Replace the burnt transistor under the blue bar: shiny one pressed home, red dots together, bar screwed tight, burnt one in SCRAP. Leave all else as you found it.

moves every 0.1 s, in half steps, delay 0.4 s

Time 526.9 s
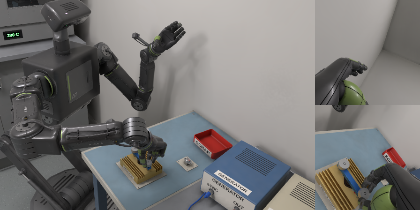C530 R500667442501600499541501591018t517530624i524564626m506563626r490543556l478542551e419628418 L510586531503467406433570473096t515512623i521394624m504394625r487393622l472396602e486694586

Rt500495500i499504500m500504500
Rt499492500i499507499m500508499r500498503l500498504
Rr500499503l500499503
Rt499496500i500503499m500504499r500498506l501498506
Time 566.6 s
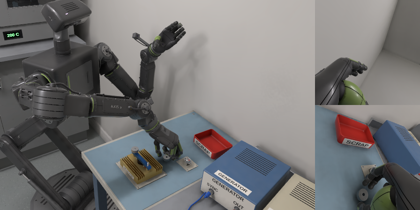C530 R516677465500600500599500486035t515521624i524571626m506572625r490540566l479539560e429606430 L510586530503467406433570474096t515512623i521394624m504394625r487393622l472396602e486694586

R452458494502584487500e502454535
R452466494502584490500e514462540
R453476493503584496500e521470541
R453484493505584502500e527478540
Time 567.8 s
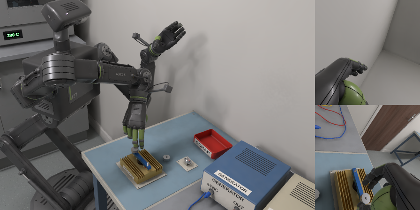C530 R490660460502600498476498403036t515521624i524572626m506572625r490540566l479539560e434589446 L510586531503467406433570473096t515512623i521394624m504394625r487393622l472396602e486694586

R497514499
hold
R498498501
hold
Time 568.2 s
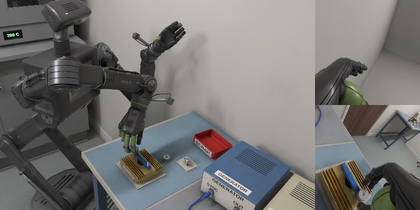C530 R487667459500600500461500408036t515521624i524572626m506572625r490540566l479539560e437592445 L510586531503467406433570473096t515512623i521394624m504394625r487393622l472396602e486694586

Rt500508501i500494500m500491501
Rt500510501
Rt500504500i500494500m500495500
R496498500t500502500i500497500m500499500
Rt500506498i499497499m500496498r500500499l500500499
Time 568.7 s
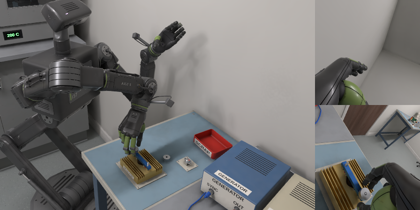C530 R487667459500600500461500408036t515521624i524572626m506572625r490540566l479539560e437593445 L510586531503467406433570473096t515512623i521394624m504394625r487393622l472396602e486694586

Rt501514496i499494498m500492497r500500497l501500497
Ri499494498
Rt501515496i499493498m500492497r500500497
R498498501500496500500t501517495i499492498m500491497r500500497l501500497
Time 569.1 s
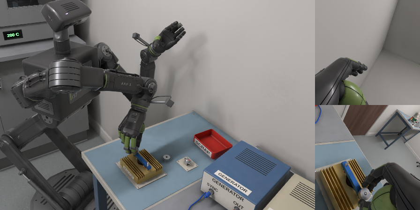C530 R487667459500600500461500408022t515528625i524565625m506565626r490540566l479539560e437593445 L510586531503467406433570473096t515512623i521394624m504394625r487393622l472396602e486694586

R500498500500484500500t502518494i499491497m499490496
R499498498500466500500r500500497
R499498498499438498500i499492498m499491497r500500497l500500498
R497498499499412498500e450486465
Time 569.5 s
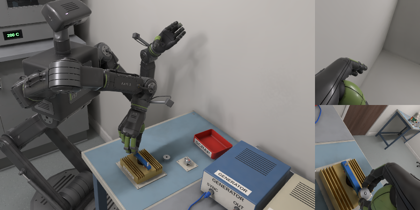C530 R487667459500600500461500408019t515530624i523564625m506564625r490540563l479539557e437593445 L510586531503467406433570473096t515512623i521394624m504394625r487393622l472396602e486694586

R497496499502396499500t500518494i499492498r500501498l500501498
R499498498500390500500t500519493i499491497m501491496
R500498500500388500500r499501498e416518433
R500498500500388500500t499520493r499501499l500501499
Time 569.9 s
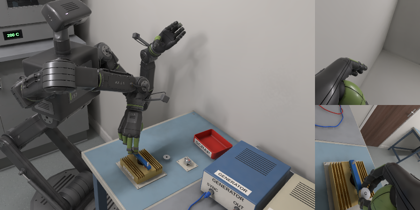C530 R487667459500600499504499400018t517531624i524564625m505563625r491540559l479539553e430591440 L510586531503467406433570473096t515512623i521394624m504394625r487393622l472396602e486694586

R500498500500390500500e409540437
R498498501499396498500
R499498503499406498500r500501499l500501499
R499498503500414500500
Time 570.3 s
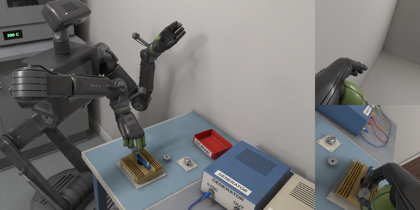C530 R487667459499600500576500435017t516530624i524563625m506562625r490541557l479540552e413595426 L510586530503467406433570474096t515512623i521394624m504394625r487393622l472396602e486694586

R499498503500420500500
R501498502500422500500e487550480
R499498503500424500500e501564479
R498498501500420500500e513574482
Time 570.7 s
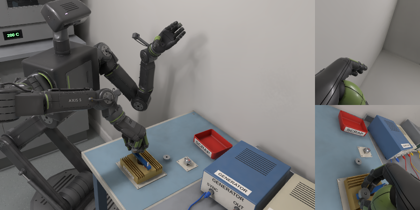C530 R487667459499600499600501500017t516530624i524563625m506563625r490542556l478541551e399604418 L510586530503467406433570474096t515512623i521394624m504394625r487393622l472396602e486694586

R498498501500416500500e530576489
R498498501500410500500e546566498
R498498501499400498500
R498498501499392498500
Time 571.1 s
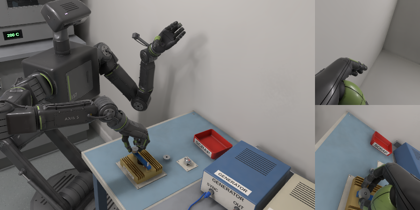C530 R487667459499600500584501554017t516530624i524563625m506563625r490542556l478542551e399616414 L510586530503467406433570474096t515512623i521394624m504394625r487393622l472396602e486694586

R499498503500394500500m499489495r500501500
R497498504498402501500t500516495i498493498m499491497e586502536
R496498502498428501500t500506498i499497499m500497499
R496498502498456501500t500499500i500501500m501501500r500499500
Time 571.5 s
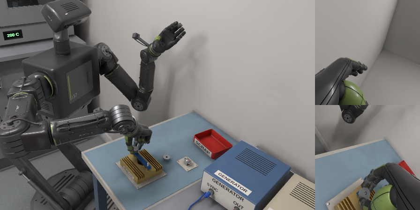C530 R487667459500600500528500596017t516531624i524564625m506563625r490542556l478542551e412627415 L510586530503467406433570474096t515512623i521394624m504394625r487393622l472396602e486694586

R496498502500490500500t500497500i501503500m501503500r500499500
R498498501499518498500t500496500i501505500m501505500
R497498499499550498500t500495500i500506500m500507500r500499502l501498502e458494479
R497498499498580501500t500495500i499504500m500505500r500499506l500498505
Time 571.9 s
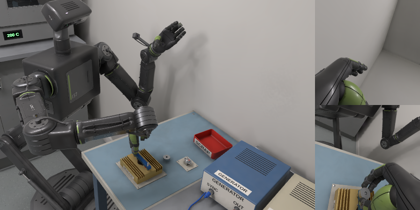C530 R487667459500600500474500597019t516529624i524564625m506564625r490542556l478542551e425627421 L510586531503467406433570473096t515512623i521394624m504394625r487393622l472396602e485694586

R497498499500600500500t500497500r500499505l500499504
R498496501499608498500l500499503e413486471
R498498501501604497500i500500501r500500502l500500502e422476480
R499496503501594497500r500500502
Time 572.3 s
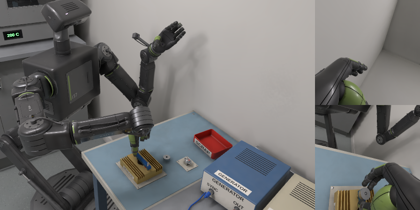C530 R487667459500600500498500600029t516525624i525570625m507569625r490541557l479540552e421627419 L510587530503467406433570474096t515512623i521394624m504394625r487393622l472396602e486694586

R499498503502590499500r500500502l501500502e458468497
R499498503502588499500r500500502l501500502
R499496503502584499500r500500502
R499496503500584500500r500500502l500500502e509466509
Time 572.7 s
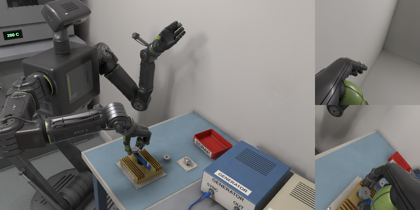C530 R487667459500600499573501568033t515523624i524571625m507571625r490540562l478539556e401623413 L510586530503467406433570474096t515512623i521394624m504394625r487393622l472396602e486694586

R499496503500586500500
R499496503500590500500e544462520
R499498503500598500500
R501498502500606500500
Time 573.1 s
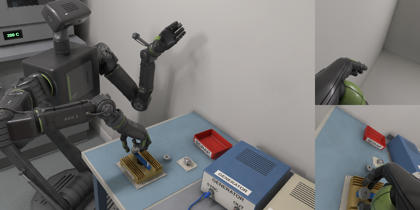C530 R487667459500600500599500512033t515523624i524571626m507571625r490540565l479539559e398616414 L510586530503467406433570474096t515512623i521394624m504394625r487393622l472396602e486694586

R502498504500612500500e596458550
R499498503500612500500
R497498504498614501500
R497500504501614502500t500503501i500494500m500496501e582466572
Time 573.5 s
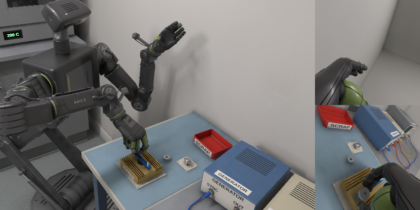C530 R486667459500600500588500452033t515523624i524571626m507571625r490540566l479539559e406610417 L510586530503467406433570474096t515512623i521394624m504394625r487393622l472396602e486694586

R499498503501606502500e563448578
R499496503500594500500t500504500i500494500m500495500e547452573
R497498504500568500500t499505500i500496500m500495500
R498498501500540500500t500504499i500498499m500497499e518494522
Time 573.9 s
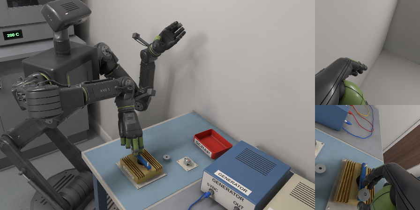C530 R487667459500600500515500401032t515523624i524570626m507570625r490540566l479539559e430602432 L510586530503467406433570473096t515512623i521394624m504394625r487393622l472396602e486694586

R497498499501508502500t501511497i499494498m499494498r500500499l500500499
R497498499501478502500t502519494i498490497m499491496r500500497l501500497
R496498500500446500500t502517495i498492498m499492497
R496496500500418500500t501519494i498490497m500491497r500500497
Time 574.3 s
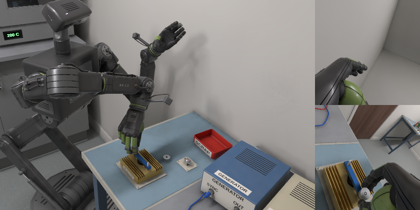C530 R487667459500600499463500407022t515528624i524564626m507565626r490540566l479539559e437596442 L510586531503467406433570473096t515512623i521394624m504394625r487393622l472396602e486694586

R497496499500400500500t500516495i499491497m500494497r500500497l501500498
R497498499502390499500t499518494i499490497m500493497l500500498
R497496499502386499500t499519493i499490496r500500497l500500498
R497496499499388498500t499522492i498487496m500490496r500500497l500500498
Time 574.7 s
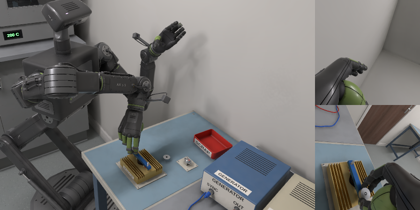C530 R487667459500600500498500400018t517530624i523563625m506563625r490540563l479539557e432595438 L510586531503467406433570473096t515512623i521394624m504394625r487393622l472396602e486694586

R498498501499390498500t499521493i498488496l500501498e407538442
R498496501500392500500m500491497r500501498l500501498
R497496499500402500500t500519494i498489497l500501498
R499498498501412497500t500517495i498490497m500492497r499501498e445538472
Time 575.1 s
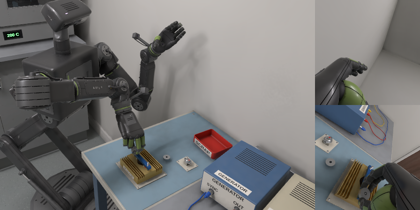C530 R487667459499600500571500430017t516531624i524563625m506563625r491540559l479539554e415599424 L510586531503467406433570474096t515512623i521394624m504394625r487393622l472396602e486694586

R500498500502418499500t499515495i498490497m500492497r499501499l500501499
R500498500502420499500t499513496i498492497m500494497r499501499l500501499
R500498500502422499500t499511497i499493498m500494498r500502499
R499498498500420500500t499510497m500495498e511558487
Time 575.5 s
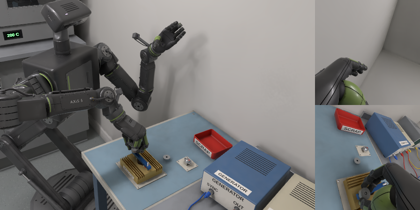C530 R487667459500600499600500496017t516531624i524563625m506563625r490541557l479540552e400608416 L510586530503467406433570474096t515512623i521394624m504394625r487393622l472396602e486694586

R499498498500414500500t499512496e530576489
R499498498500408500500e550582497
R497498499500400500500t499512497
R498498501501392502500t499512497i498492498m500493498
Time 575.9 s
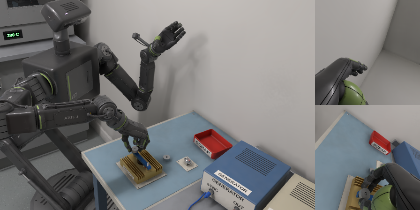C530 R487667459500600499589500545018t515530624i524563625m506563625r490542556l478541551e397613414 L510586530503467406433570474096t515512623i521394624m504394625r487393622l472396602e486694586

R498498501499392503500t499513496i498491497m500492497
R498498501501402502500t499511497i498492498m500493498
R498498501500426500500t500505499i500497499m500497499
R498498501500452500500t501500500i500501500m500501500e543494523
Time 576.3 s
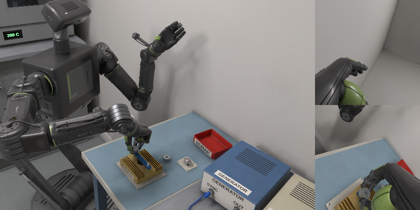C530 R487667459500600500529500596018t515531624i525563626m506564625r490543556l478541551e411628415 L510586530503467406433570474096t515512623i521394624m504394625r487393622l472396602e486694586

R498498501498476501500t501498500i500503500m500503500
Rt500496500i500505500m500505500
Rt500494500i500508500m500507500r500499504l500500502
Ri500506500m500505500l500499503
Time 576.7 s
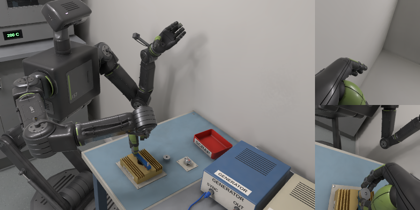C530 R487667459500600500477500597019t515530624i524563626m506564626r490543556l478541551e423630420 L510586530503467406433570474096t515512623i521394624m504394625r487393622l472396602e486694586

Ri499503500m500502500r500498507l501498506
Rr500500504
R499498503500510500500r500501503l500500503
R501496502500522500500r500500502l500500502
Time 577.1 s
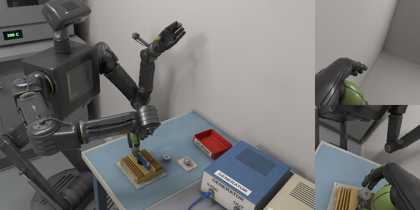C530 R487667459500600500471500596030t515525624i525570626m506570626r490542558l478541552e426629421 L510586530503467406433570474096t515512623i521394624m504394625r487393622l472396602e485693587

R500496500499550498500l500500502
R497498499499578498500l501499502
R496498500500598500500r500499501e414490466
R497498499502606499500r500499501
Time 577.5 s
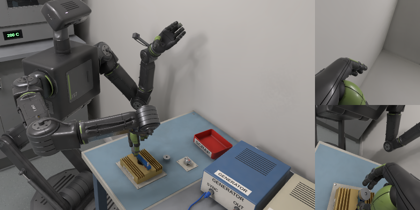C530 R487667459500600500476500597033t515523624i524571626m506571626r490542563l478540557e425629421 L510586530503467406433570474096t515512623i521394624m504394625r487393622l472396602e485693587

R498498501501604497500r500499501
R499496503501596497500r500500501e437470488
R497498504502592499500
R499496503502588499500
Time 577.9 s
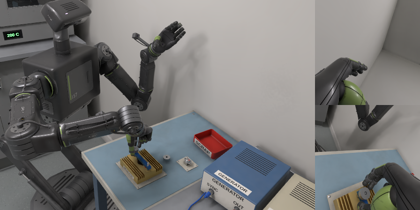C530 R487667459499600499543501590033t515523624i524571626m506571626r490541565l479539559e409628414 L510586530503467406433570474096t515512623i521394624m504394625r487393622l472396602e486694586

R499498503500584500500
R499496503500584500500e508468507
R499498503500588500500
R499496503500590500500e542464516
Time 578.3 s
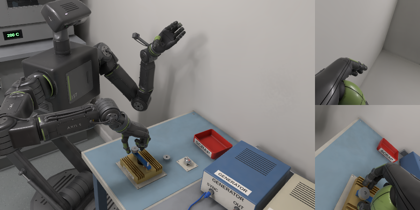C530 R487667459500600500591500542033t515523624i524571626m506571626r490540566l479539559e398622412 L510586530503467406433570474096t515512623i521394624m504394625r487393622l472396602e486694586

R499498503500596500500
R499498503499604498500e582462536
R501498502499610498500
R501496502500612500500t500504500i500495500m500495500e598470555
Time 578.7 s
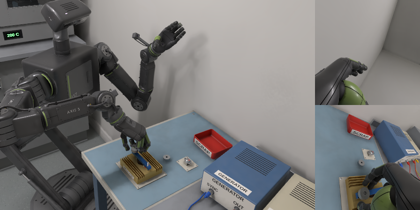C530 R487667459499600500599501489033t515523624i524571626m506571626r490541566l479539559e400617414 L510586530503467406433570474096t515512623i521394624m504394625r487393622l472396602e486694586

R499498503501606502500e589472559
R497498504501598502500t500504500i500494500m500494500e572458564
R497498504500572500500t500504500i500495500m500495500e547464552
R496496502498544501500t500504500
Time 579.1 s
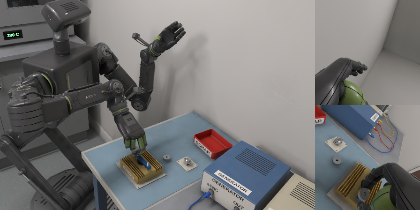C530 R487667459501600500556500417032t515523624i524570626m506570626r490541566l479539559e421608423 L510586530503467406433570473096t515512623i521394624m504394625r487393622l472396602e486694586

R497498499501510502500t500501500i500499500m500499500
R498500501501482502500t501508498i499495499m500495498r500500499
R498500501500450500500t502518494i499490496m499490495r500500497l500500498
R498498501500422500500t502522492i498488496m499489495e446502461
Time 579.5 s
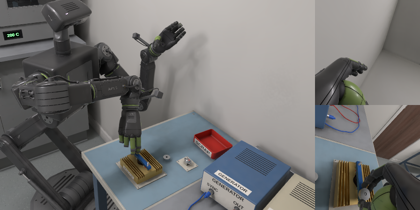C530 R487667459501600499507499400022t515528624i524565626m507565626r490541566l479539559e430602432 L510586531503467406433570473096t515512623i521394624m504394625r487393622l472396602e486694586

R497498499500402500500t501520493r500500497l501500497
R497498499500392500500t501522492i498488496m500489495r500500497
R497496499502388499500t501523492i498487496m500488496l501501497e404534446
R497496499502390499500t501522493m500489496r500500497
